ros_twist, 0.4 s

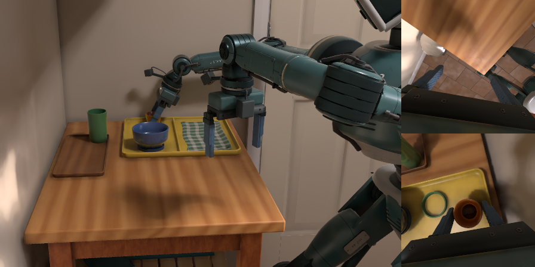R 478 -624 785, 47 -7 -88, -14 -99 0, 62. L 412 18 928, 0 -1 -100, -97 -26 0, 110. Base. Camera 747 960 1320, -25 -90 -34, -97 26 2

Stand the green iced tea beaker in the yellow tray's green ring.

right_twist: {linear: {x: -0.002, y: 0.000, z: 0.029}, angular: {x: 0.00, y: 0.00, z: 0.00}}
right_gripper: {position: 0.067}
left_twist: {linear: {x: 0.000, y: 0.000, z: 0.000}, angular: {x: 0.00, y: 0.00, z: 0.00}}
left_gripper: {position: 0.110}
cmd_vel: {linear: {x: 0.000, y: 0.000}, angular: {z: 0.000}}
